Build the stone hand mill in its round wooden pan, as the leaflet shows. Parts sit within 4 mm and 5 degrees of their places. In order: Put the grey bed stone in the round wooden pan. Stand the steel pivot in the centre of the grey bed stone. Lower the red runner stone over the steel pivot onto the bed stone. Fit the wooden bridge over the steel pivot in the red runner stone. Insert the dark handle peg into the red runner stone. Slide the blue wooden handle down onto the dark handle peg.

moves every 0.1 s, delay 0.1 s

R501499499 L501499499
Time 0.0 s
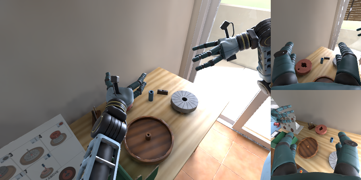C543 R561573375416550521532515593111t519434631i519566631m481566631r481434631e653606368 L489580351515507599599497486112t519566631i519434631m481434631r481566631e484563221

Lt500502499i500498499m500498499r500502499
Lt500510495i500490495m500490495r500510495
Lt500520489i500480489m500480489r500520489
Lt500524484i500476484m500476484r500524484
Lt500518487i500480486m500480486r500520486
hold
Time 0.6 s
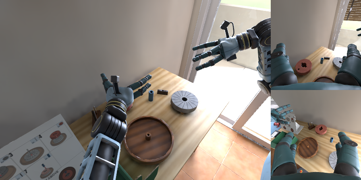C543 R561573375416550521532515593111t519434631i519566631m481566631r481434631e653606368 L489580351515507599599496486112t519591616i519411617m481411617r481589617e484563221

hold
Lt500501499
hold
Rt500498499i500503499m500503499r500497499
Rt500490495i500511495m500511495r500489495
Rt500480489i500520489m500520489r500480489
Rt500476484i500524484m500524484r500476484
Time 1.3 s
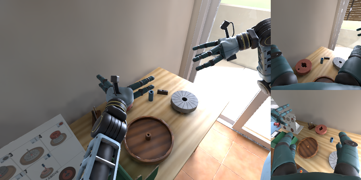C543 R561573375416550521532515593111t519428628i519572629m481572629r481428629e653606368 L489580351515507599599496486112t519595613i519405613m481405613r481595613e484563221

Rt500482487i500519486m500519486r500481486
hold
hold
Rt500499499
hold
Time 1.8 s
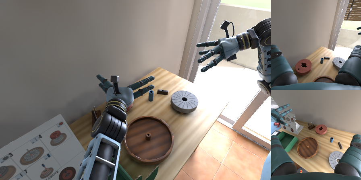C543 R561573375416550521532515593111t519406613i519594614m481594614r481406614e653606368 L489580351515507599599496486112t519595613i519405613m481405613r481595613e484563221

R500497499i500501499m500501499r500499499 L501497499
R500490499e500490501 L501490499e500490501
R501481499e500481501 L501481499e500481501
R501473498e500474501 L500473498e500474501
R501473498e500473500 L501472498e500473501
R501477498e500477498 L500477498e500477501
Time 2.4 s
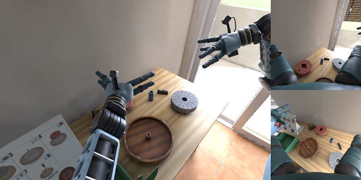C543 R561566375416550521532515593111t519406613i519594613m481594613r481406613e653598369 L489573351515507599599496486112t519595613i519405613m481405613r481595613e484556221

R500486499e500487497 L501486499e501486502
Re500495498 Le500494502
hold
hold
hold
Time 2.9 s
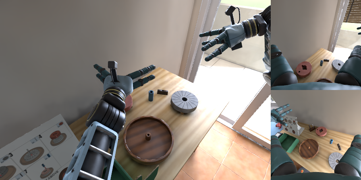C543 R560562375416550521532515593111t519406613i519594613m481594613r481406613e653595368 L489569351515507599599496486112t519595613i519405613m481405613r481595613e484552221

hold
hold
L500499499500500497500
L500498499500499492500
R501500499 L501497500499499485500
L501495500499498478500
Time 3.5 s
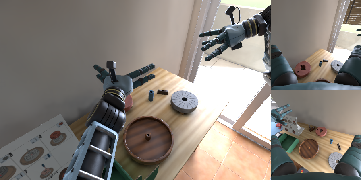C543 R560562375416550521532515593111t519406613i519594613m481594613r481406613e653595368 L489568352514506599599491486112t519595613i519405613m481405613r481595613e484552221

L501493500498498470500e500501503
L500492500498497463500e500501502
L498491501498496456500e500501502
L496490501498496449500e500502503
L494490501498496443500e500503502
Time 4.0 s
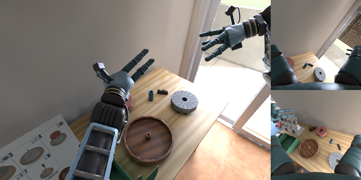C543 R561562375416550521532515593111t519406613i519594613m481594613r481406613e653595368 L489565352512500599582443490112t519595613i519405613m481405613r481595613e484553222

L492491501498495437500e500504502
L489493501497495432500e499508501
L486495501498494427500e499508501
Re501499496 L484499501498494423500e499506502
L482504500498493419500e500506502
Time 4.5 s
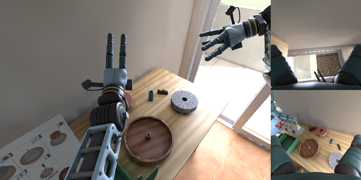C543 R561562375416550521532515593111t519406613i519594613m481594613r481406613e653595368 L483562353499493600484401493112t519595613i519405613m481405613r481595613e484556222

L482509500498492416500e500506502
L482514499498491414500
L485520499499490413500
L488525497499489413500
L493529496498488413500
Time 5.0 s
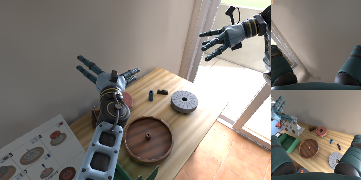C543 R561562375416550521532515593111t519406613i519594613m481594613r481406613e653595368 L476568353483501599404475484112t519595613i519405613m481405613r481595613e484558222

L498532495497487413500e500506502
L503533494496485414500e500507502
L507532493495484416500
L510529491494482419500
L512525490493480422500
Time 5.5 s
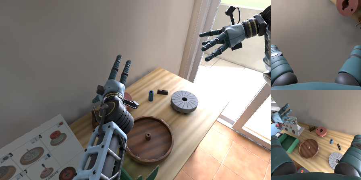C543 R561562375416550521532515593111t519406613i519594613m481594613r481406613e653595368 L475582351481527594455583467112t519595613i519405613m481405613r481595613e484561223

L513521489492479426500
L515516489491479430500
L516511488490480435500
L518505488490482440500
L519502488490485446500
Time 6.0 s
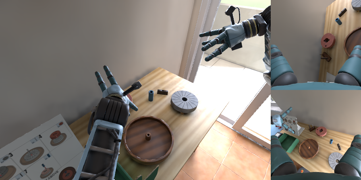C543 R561562375416550521532515593111t519406613i519594613m481594613r481406613e653595368 L482591346497551586568564464112t519595613i519405613m481405613r481595613e484563222

L520498489490487453500
L519496490491490460500
L517494492492492467500
L513494494494495475500e500500502
L510495495495497483500e500499501
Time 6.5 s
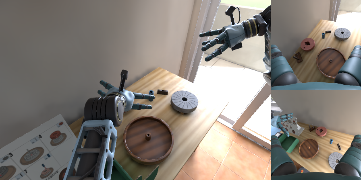C543 R561562375416550521532515593111t519406613i519594613m481594613r481406613e653595368 L490590343515556582596513473112t519595613i519405613m481405613r481595613e484564222

L506497497497498490500e500499501
Le500500501
hold
hold
hold
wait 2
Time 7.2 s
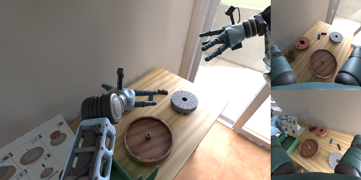C543 R561562375416550521532515593111t519406613i519594613m481594613r481406613e653595368 L492589342520556580597500475112t519595613i519405613m481405613r481595613e484564222

L501499498
L501498497
hold
L501499498
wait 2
B501500498
B507502489
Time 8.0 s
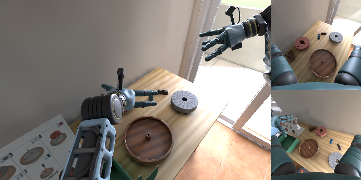C543 R561562375416550521532515593111t519406613i519594613m481594613r481406613e654595368 L492589342520556580597500475112t519595613i519405613m481405613r481595613e484564222

B516503474
B527505458
B535506444
B541507434
B545507428
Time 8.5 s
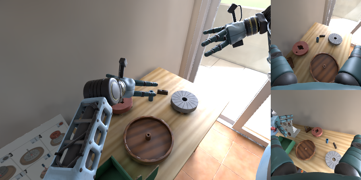C543 R566562384419550530542515589111t519406613i519594613m481594613r481406613e657595367 L493588358529556578594500465112t519595613i519405613m481405613r481595613e472564240

B547508426
B546508426
B543507431
B538506439
B531505451
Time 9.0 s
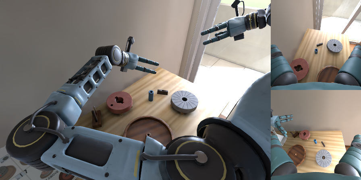C543 R579562404429550550564515575111t519406613i519594613m481594613r481406613e664595363 L503589398548556567581500442112t519595613i519405613m481405613r481595613e453564288

B522504464
B512503480
hold
hold
hold
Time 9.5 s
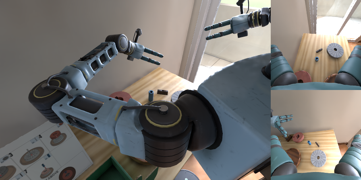C543 R588562411435550558572515568111t519406613i519594613m481594613r481406613e666595361 L511589414555556562574500433112t519595613i519405613m481405613r481595613e448563310

hold
hold
hold
hold
hold
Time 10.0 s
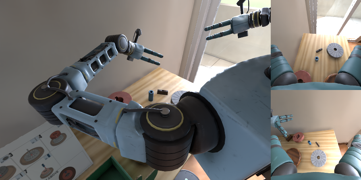C543 R587562411435550557572515568111t519406613i519594613m481594613r481406613e666595362 L511589414555556562575500433112t519595613i519405613m481405613r481595613e448564310

R502499500500499499500 L502501497
R504499505499498498500 L505506498500501500500t500497502i500502502m500502502r500498502
R511497516497495496500 L512516497500503500500t500493506i500511509m500511509r500489509
R518495527495492494500t500502502i500498502m500498502r500502502 L519526495500505500500t500497503i500504503m500504503r500496503
R526494539494488490500t500507506i500489509m500489509r500511509 L528536493500508500500t500490507i500517511m500517511r500483511
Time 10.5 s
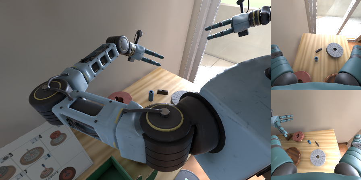C543 R589562413435552555571514569111t519406613i519594613m481594613r481406613e667593362 L513591413556556561574500432112t519591615i519408615m481408615r481592615e449565311

R530493546494485488500t500504503i500496503m500496503r500504503 L534544491500509500500t500498501i500499499m500499499r500501499
R532495547494483487500t500509507i500484511m500484511r500516511 L538549490500510500500i500501499m500501499r500499499
R530501543495483488500t500498498i500502498m500502498r500498498 L539551489500510500500t500500499i500502501m500502501r500498501e515522516
R521515529497483491500t500498498 L539551489500511500500t500486508i500525512m500525512r500475512
R511530515499483494500t500501500i500502498m500502498r500498498 L539550490500511500500t500497502i500504503m500504503r500496503
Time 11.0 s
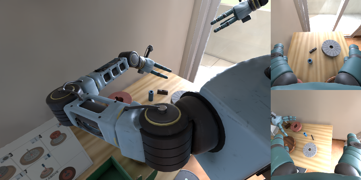C543 R600560432435567535555511583111t519413619i519584621m481584621r481416621e668579371 L527610411563556553564500423112t519587619i519415620m481415620r481585620e453573316

R501546500501483497500t500506504i500490506m500490506r500510506 L539550489500510500500t500483508i500525509m500525509r500475509
R495556490503484499500t500503502i500497501m500497501r500503501 L539550489500510500500t500499501i500495497m500495497r500505497
R491562484503484500500t500511506i500484509m500484509r500516509 L539551489501510500500
R489564482503483501500t500499499i500502498m500502498r500498498 L538550489501510500500
R489565483502483502500i500505497m500505497r500495497 L538550490500510500500e533530511
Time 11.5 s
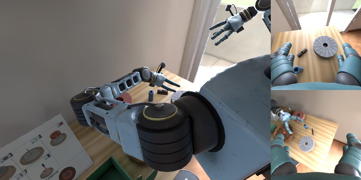C543 R601583433431570517531507595111t519419622i519578624m481578624r481422624e668588365 L547634407572556541550500413112t519577625i519426626m481426626r481574626e465588324

R489566483502482502500t500499499i500503497m500503497r500496497 L537549490500510500500t500500499e535529510
R489565483502483502500t500503501 L533544491500509500500e534526508
R489565482502483502500 L528536492500507500500e531522505
R488564482502483502500 L518524494500504500500e522514503
R488564482502482502500t500504503i500496503m500496503r500504503 L510513496500502500500
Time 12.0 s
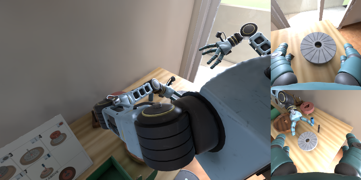C543 R596611425426567501505504600111t519419621i519581621m481581621r481419621e665600357 L562654404577556531537500407112t519577624i519423624m481423624r481577624e478599327

R488565483502482502500t500509505i500487507m500487507r500512507 L504505498501501500500
R489565483502483502500t500503502i500497502m500497502r500504502
R489564483502483502500t500512505i500481507m500481507r500521508
R489562483501484501500t500498499i500504498m500504498r500497498
R490555485501485501500r500495498
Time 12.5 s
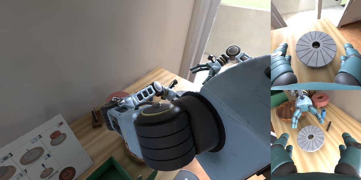C543 R592637419425564484481502598111t519427626i519572627m481572627r481428627e660606355 L564656404577556530536500407112t519577624i519423624m481423624r481577624e480600327

R492546487501488501500
R494530491501492501500
R496517494501496500500r500498499
R498507497i500501500m500501500
hold
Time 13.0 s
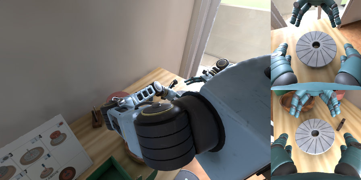C543 R589655414427562472465500593111t519423624i519577624m481577624r481424625e653610356 L564656404577556530536500407112t519577624i519423624m481423624r481577624e480600327

hold
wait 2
R500499499500499500500
L499500498
R499503498 L499503498
R498508498 L500508498
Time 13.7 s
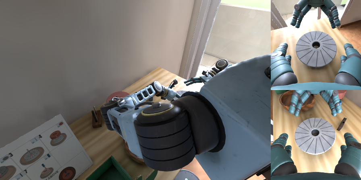C543 R589656414428563472464500593111t519423624i519577624m481577624r481423625e653610357 L564656404577556530536500407112t519577624i519423624m481423624r481577624e480600327

R497518497 L501518498
R496527496 L502527498
R494530496 L503531498499500500500
R493528496 L505528499
R491519495 L508520501
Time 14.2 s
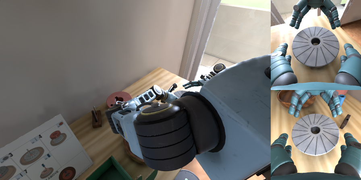C543 R588665413427562471463500593111t519423624i519577624m481577624r481423625e650612357 L564664403577556530536500407112t519577624i519423624m481423624r481577624e485604326

R489511495 L510511502
R489504495 L510504503
R490501496 L509500502
R491499496 L507500502
R492499496 L507499501
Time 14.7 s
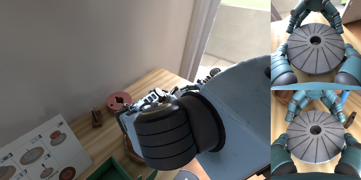C543 R584670411428563472463500593111t519423624i519577624m481577624r481422624e647614357 L568670405577556529536499407112t519577624i519423624m481421623r481578624e492607327

R493499496 L506499501m500503502
R494499497m500498501r500504502 L506499500m500505502r500497501
R494499497r500506503 L505498500m500506503r500496502
Rm500496502r500507504 Lm500507504r500495503
Rm500495503r500508505 Lm500509505r500494504
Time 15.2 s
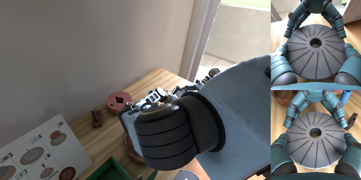C543 R582670410428563472463500593111t519423624i519577624m481580623r481418621e646614356 L570670406577557530536499407112t519577624i519423624m481418621r481581622e494607328

Rr500510505 L503498499r500493504
Rm500494504r500511506 Lm500511506r500491505
Rm500493504r500512506 Lm500511506
Rm500492504r500513507 Lm500512507r500490506
Rr500514507 Lm500513507r500489506
Rm500491505r500514508 Lm500514507
Rm500490505r500515508 Lm500515508r500488507
R496499498r500516508 Lm500516508r500487507
Rm500489506r500517509 Lm500517508r500486507
R495499497r500518509 L504498500m500518509
R494499497m500489506r500519509 L505498500r500485508
R493499497m500488507r500520510 L506498500m500519509r500484508
R492499497m500487507r500521510 L507498500m500520510
Rm500486507r500522510 Lm500521510r500482509
R492499496m500485507r500523510 L507497500m500522510r500481509
Rm500485508r500524511 Lm500523511
R492498496m500484508r500525511 Lm500524511r500480510
Rr500526511 Lr500479510
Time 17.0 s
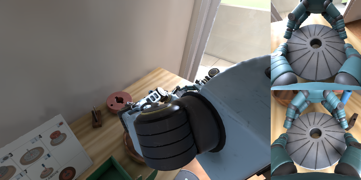C543 R582670410428563471463500593111t519423624i519577624m481581622r481419622e646614356 L570670406577557530536500407112t519577624i519423624m481419622r481581622e494606328

Rm500482509r500527511 Lm500525511r500478511
Lm500526511r500477511
Rm500481509r500528511 Lm500527511r500476511
Rm500480509r500529511 Lr500475511
Rr500530511 Lm500528512r500474512
Rm500479510r500531512 Lm500529512r500473512
R492497497m500478510 L508496500m500530512
R492495497m500477510r500532512 L508494500r500472512
R492493497r500533512 L508491500m500531512r500471512
R492490497m500476510 L508489500m500532512r500470512
R492488496m500475511r500534512 L508486499m500533512r500470512
R492487495r500535512 L508485498r500469512
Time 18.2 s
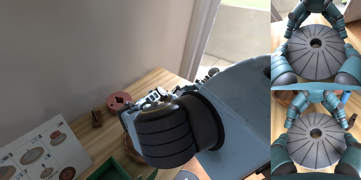C543 R582669411428563471463501593111t519423624i519577624m481580622r481419622e647614356 L570669406577557529536500407112t519577624i519423624m481419622r481581622e493606329

R492488495m500474511r500536512 L508485498m500534512
R492490495m500473511 L508488499m500535512r500468512
R492492496m500472511r500537512 L508490500m500536513r500467513
Rr500538512 Lm500537513
Rm500471511 Lr500466513
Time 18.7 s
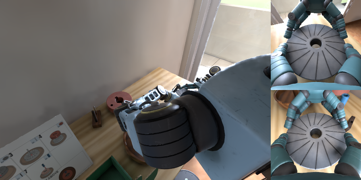C543 R582666410428563471463501593111t519423624i519577624m481580622r481420622e648614355 L570667406577557529536500407112t519577624i519423624m481419622r481581622e491605329

Rm500470511r500539512 Lm500538513r500465513
R492496496m500470512r500540513 Lm500539513r500464513
Rm500469512r500541513 Lm500540513
Rm500468512 Lr500463513
R492495496r500542512 L509492500m500541513
R492493496m500467512 L508490499m500542513r500462513
R490488494m500466512r500543512 L507486498m500543513r500461513e498493506
R487484491501501501500m500465512r500544512 L503483495501501499500m500544513
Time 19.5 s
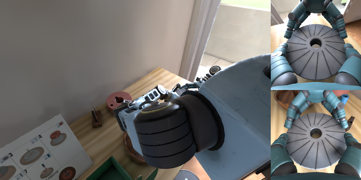C543 R582665410428563471463501593111t519423624i519577624m481580623r481420623e649613355 L570665406577557529536500407112t519577624i519423624m481419622r481580622e490604329

R480482485501503501500 L496481490501502499500r500460513
R472483478501505501500m500464512r500545512 L488481483500504499500m500545513
R464486469500506501500r500546512 L479484475500506499500m500546513r500459513
R458489464500508502500m500463512 L473486470500508499500r500458513
R455491460500509502500r500547512 L469489467500508499500m500547513
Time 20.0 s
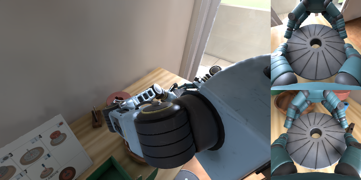C543 R574660402427564476469500595111t519423624i519577624m481580623r481420623e652615348 L561660398578557525530500405112t519577624i519423624m481419622r481580623e478602324

R454492459500509502500m500462512 L468490466500509499500r500457512e470494479
R453491459500509501500 L468491466500509498500e471493479
R453491460500509501500m500461513 L468491466500509498500m500548513r500456512
R453491460500509501500m500460513 L468491466500509499500
R454491460500509502500 L468491465500509499500r500456512
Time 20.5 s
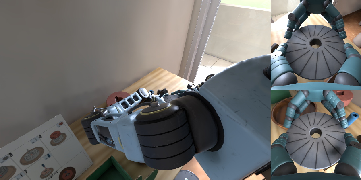C543 R559658387425564485481500598111t519423624i519577624m481580623r481420623e652619339 L546658385581557516519500402112t519577624i519422624m481419622r481580623e467600315

R454491459500509502500m500459513 L468491465500509499500
R454492459500509501500 L468491465500509499500r500455512
R454492460500509501500m500458512 L468491465500509499500
R454491460500509501500 L469492465500509499500
R455491461500509502500m500457512 L469492466500509499500r500454512
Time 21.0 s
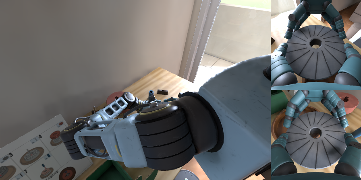C543 R542657370423564495493500600111t519423624i519577624m481579623r481420623e647622328 L529656369582557505506500400112t519577624i519422624m481419622r481579623e457596303

R455491461500509501500 L469492466500509499500e485485479
R455491461500509501500m500456512 L469491466500509499500e486484480
R456491462500509501500 L469492466500508499500e487484481
R459492465500508501500 L473494468499508499500
R464495470500507501500 L478496472499507499500
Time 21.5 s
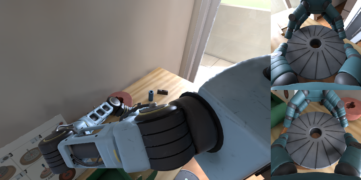C543 R524655352423564505507500600111t519423624i519577624m481579623r481420623e633625310 L511655353582557494493500400112t519577624i519422624m481419622r481579623e449588290

R473499478500505501500m500455512 L487501480499505499500
R482503486 L495504487500503499500
R490506493 L503507493
R493506498 L507506496
R495503499500501501500 L508504498
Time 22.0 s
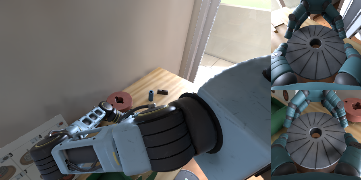C543 R518657346423564509511500599111t519423624i519577624m481579623r481420623e628624304 L505657348582556490488500401112t519577624i519422624m481419622r481579623e449587288

R495500499
hold
L509497498
R496496500
Rm500454512
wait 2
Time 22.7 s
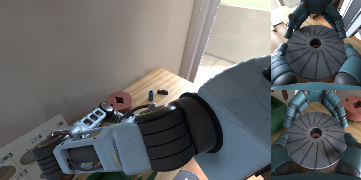C543 R518659346423564509512500599111t519423624i519577624m481579623r481420623e628624304 L505659348582557490488500401112t519577624i519422624m481419622r481579623e449588288

hold
R496496500
R497498500 L510498499
R497501501 L510501499
R497506501 L510506499
R496511500 L510511499
R496516500 L509517498
R496520500 L509520498
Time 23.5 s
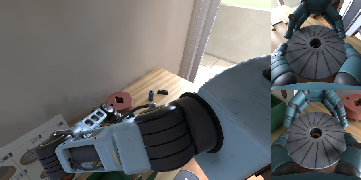C543 R519663346423564509512500599111t519423624i519577624m481579623r481420623e629624305 L505662348582556490488500401112t519577624i519422624m481419622r481580623e451591290

R495520500 L509519499
R495514501 L509515499
R495509500 L509510499
R495506500 L509506498
R495502500 L509503498
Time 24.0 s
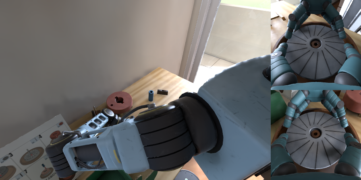C543 R519670346423564509512500599111t519423624i519577624m481579623r481420623e629625307 L505670348582556490488500401112t519577624i519422624m481419622r481580623e453594292

R496501500
hold
L509500498
hold
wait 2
R496501499 L508500498
